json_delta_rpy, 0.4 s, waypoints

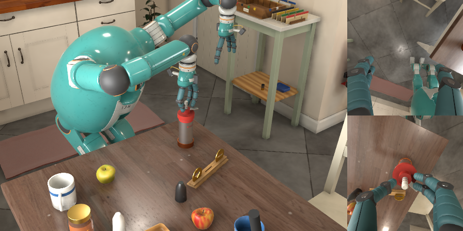R 465 -91 174, 0 0 -100, 0 100 0, 35, tips 0 -27 145, 12 26 147, -12 24 145. L 439 271 240, 0 0 -100, 0 -100 0, 126, tips 0 75 145, 12 -74 147, -12 -74 147. Base. Camera 1125 -1238 922, -45 73 -51, 85 53 0

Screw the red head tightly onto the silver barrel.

{"right": {"position": {"x": -1.7, "y": -0.4, "z": -15.9}, "rotation": {"roll": 0.0, "pitch": 0.9, "yaw": 12.4}, "grip": 0.21, "thumb": {"thumb_x": 0.0, "thumb_y": 3.1, "thumb_z": 0.1}, "index": {"index_x": 0.0, "index_y": -6.6, "index_z": 0.0}, "middle": {"middle_x": 0.0, "middle_y": -2.3, "middle_z": 1.5}}, "left": {"position": {"x": 0.1, "y": -0.2, "z": -0.1}}, "base": {"forward": 0.0, "left": 0.2, "turn_left": 0.0}}
